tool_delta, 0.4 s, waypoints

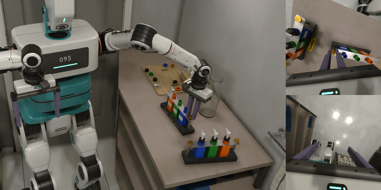R -297 831 956, 0 100 0, -87 0 -49, 128. L 322 979 1225, 0 100 0, -73 0 69, 20. Base. Camera 1088, 6 58 81, 100 -10 0

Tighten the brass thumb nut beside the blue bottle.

R500501500 L500500500500500502515 B500500500
